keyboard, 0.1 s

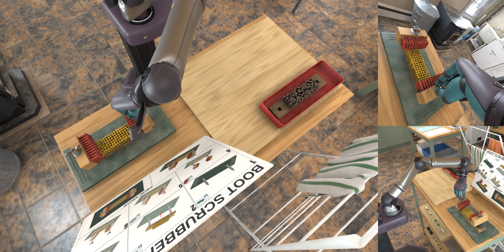R -166 519 207, -1 100 0, -97 -1 26, 4, tips 14 30 123, 20 44 123, 4 54 126, -12 55 123, -28 49 109. Base. Camera 660, 1 95 32, 100 -1 0

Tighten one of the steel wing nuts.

> d1 r6 q2 z10 thumb 0 -4 0 index 0 7 0 middle 0 6 0 ring 0 6 0 little 0 6 0
